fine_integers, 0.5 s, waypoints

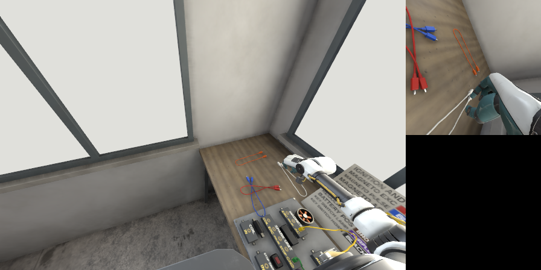R 423 -639 85, 11 -37 -92, 95 31 -1, 9, tips 15 30 124, 15 64 125, 6 43 74, -10 40 66, -22 39 59. Base. Camera 84 -42 739, 75 -19 -63, -25 -97 -1
42280,-63929,8475,16480,22689,-3410,879,1476,2965,12443,1520,6352,12540,614,4336,7414,-979,4011,6594,-2157,3892,5948,0,0,0

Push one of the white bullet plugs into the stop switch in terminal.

44387,-65885,6692,17457,20728,-4671,889,1469,2976,12442,1542,6392,12546,606,4345,7434,-984,4016,6512,-2118,3902,5888,-7,-14,4
